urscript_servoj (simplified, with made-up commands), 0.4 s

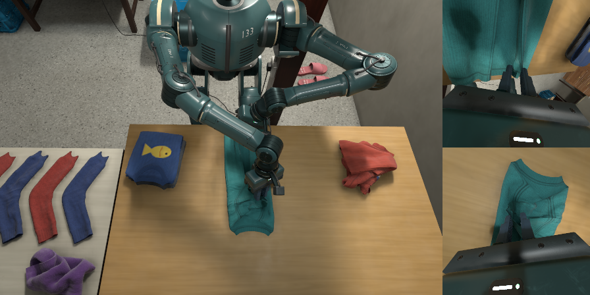R joints 100 -13 -107 51 -88 72 -146, 579 106 41, 33 0 -94, 47 -87 16, 18. L joints 104 44 -109 129 -83 47 -97, 333 39 32, 0 -49 -87, 3 -87 49, 18. Torso joints 256. Base. Camera 804 -35 859, -43 2 -90, 1 100 2
right: servoj([1.7417, -0.2184, -1.8743, 0.8816, -1.5279, 1.2574, -2.5426])
right: rq_move(213)
left: servoj([1.8203, 0.7607, -1.9057, 2.2567, -1.4517, 0.8255, -1.6916])
left: rq_move(213)
set_torso([0.256])
set_base([0.000, 0.000, 0.0000])

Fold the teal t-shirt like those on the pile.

right: servoj([1.7448, -0.2403, -1.8702, 0.8711, -1.5259, 1.2658, -2.5331])
right: rq_move(173)
left: servoj([1.8289, 0.7951, -1.8983, 2.2662, -1.4258, 0.8427, -1.7236])
left: rq_move(172)
